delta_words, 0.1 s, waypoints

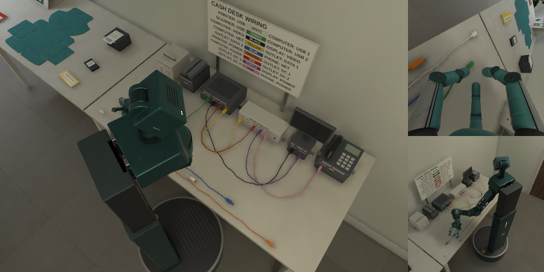R -438 1183 920, -56 67 50, 33 -37 87, 29, tips 0 -23 153, 20 11 153, -19 11 153. Base. Camera 1292, -2 85 53, 100 3 0

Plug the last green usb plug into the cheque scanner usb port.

R left 1 near 1 tipaway 0 close 1i500500500m500500500 B505500488
